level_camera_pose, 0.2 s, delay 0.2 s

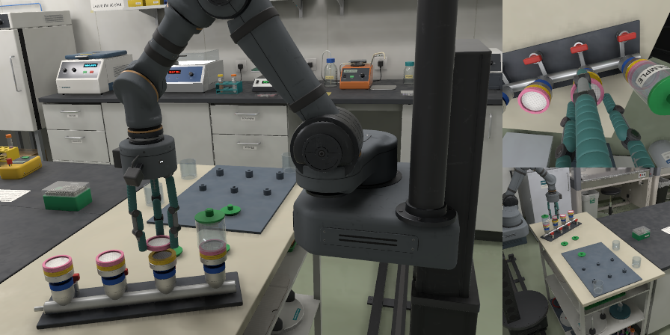R -205 417 862, -1 100 0, 80 1 60, 53. Base. Camera 564, -2 31 95, 100 6 0
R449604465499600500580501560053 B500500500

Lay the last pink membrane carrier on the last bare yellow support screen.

R449607465499600500580500559044
